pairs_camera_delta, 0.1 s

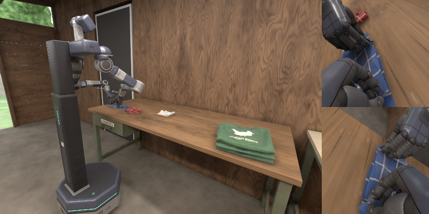R -445 -11 1591, -2 97 26, -66 -21 72, 0, tips 15 41 123, 21 56 125, 4 56 124, -12 51 122, -28 53 109. L -564 -42 1697, -2 97 26, -80 -17 57, 0, tips 16 -42 123, 21 -57 125, 4 -57 125, -12 -52 122, -28 -54 110. Base. Camera 1243, 2 -96 -26

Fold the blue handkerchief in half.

R: position x=-1 y=+2 z=+0 rotation rx=+0.0 ry=-0.2 rz=+0.0 grip=+1 thumb thumb_x=+1 thumb_y=+6 thumb_z=-2 index index_x=+0 index_y=-6 index_z=-2 middle middle_x=+0 middle_y=-2 middle_z=-1 ring ring_x=+0 ring_y=+0 ring_z=+0 little little_x=+0 little_y=+0 little_z=+0 | L: position x=-1 y=+2 z=+0 grip=-1 thumb thumb_x=+0 thumb_y=-7 thumb_z=-3 index index_x=-1 index_y=+5 index_z=-1 middle middle_x=+0 middle_y=+2 middle_z=-1 ring ring_x=+0 ring_y=-1 ring_z=+0 little little_x=+0 little_y=+0 little_z=+0 | base forward=+0 left=+0 turn_left=+0.0
